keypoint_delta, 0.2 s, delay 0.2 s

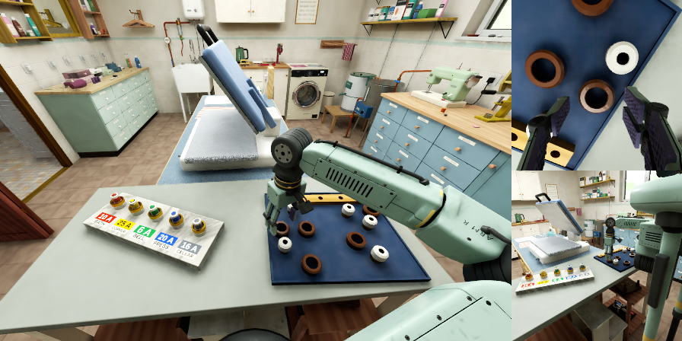R 77 442 343, 0 100 0, -87 0 -49, 65. Base. Camera 504, 0 60 80, 100 0 0

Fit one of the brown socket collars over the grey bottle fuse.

R500524500483501491518501510 B500500500
